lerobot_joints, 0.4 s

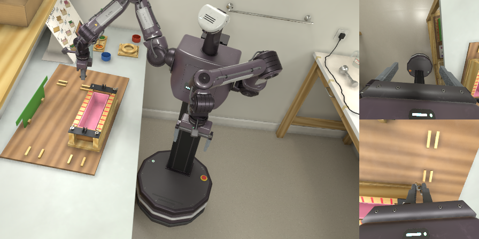R joints 27 147 -80 116 -37 30 -30, 109 -603 127, 0 0 -100, -94 -33 0, 14. L joints 143 6 -127 79 -74 57 154, 508 51 329, 0 0 -100, 0 -100 0, 110. Torso joints 730. Base. Camera 1394 86 1280, -72 -8 -69, -27 95 17
{"right_j1.pos": 26.6, "right_j2.pos": 147.2, "right_j3.pos": -79.5, "right_j4.pos": 116.4, "right_j5.pos": -37.1, "right_j6.pos": 29.8, "right_j7.pos": -29.7, "right_grip.pos": 13, "left_j1.pos": 143.3, "left_j2.pos": 5.5, "left_j3.pos": -127.3, "left_j4.pos": 79.3, "left_j5.pos": -74.3, "left_j6.pos": 57.1, "left_j7.pos": 153.6, "left_grip.pos": 100, "t1.pos": 730.4, "forward.pos": 0.0, "left.pos": 0.0, "turn_left.pos": 0.0}

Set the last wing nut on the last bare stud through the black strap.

{"right_j1.pos": 47.5, "right_j2.pos": 147.1, "right_j3.pos": -71.8, "right_j4.pos": 125.7, "right_j5.pos": -62.5, "right_j6.pos": 23.1, "right_j7.pos": -60.6, "right_grip.pos": 0, "left_j1.pos": 143.3, "left_j2.pos": 5.4, "left_j3.pos": -127.5, "left_j4.pos": 79.0, "left_j5.pos": -74.3, "left_j6.pos": 57.3, "left_j7.pos": 153.3, "left_grip.pos": 100, "t1.pos": 728.8, "forward.pos": 0.0, "left.pos": 0.0, "turn_left.pos": 0.0}
